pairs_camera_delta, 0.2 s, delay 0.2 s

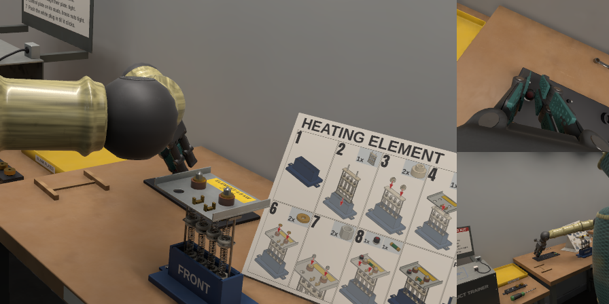R -104 21 1662, 29 67 68, 73 30 -61, 20. Camera 646, 9 -94 -34

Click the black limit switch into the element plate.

position x=+8 y=-41 z=-46 rotation rx=+0.0 ry=+0.5 rz=+0.1 grip=-8
